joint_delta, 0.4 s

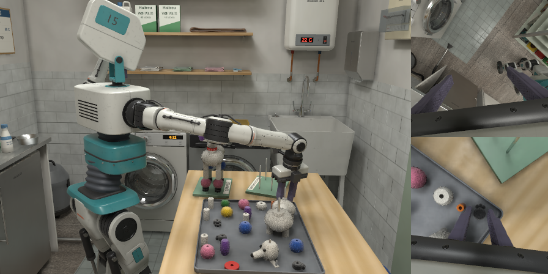R joints 83 81 -97 61 -74 77 -94, 401 -623 21, 6 16 -99, 95 -32 0, 37. L joints 154 -6 113 74 27 99 120, 350 476 437, 0 0 -100, 0 -100 0, 128. Torso joints 391. Base. Camera -689 -1346 621, 66 71 -25, 73 -68 1

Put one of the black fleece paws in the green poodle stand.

R507503504504495509503480 B500500500
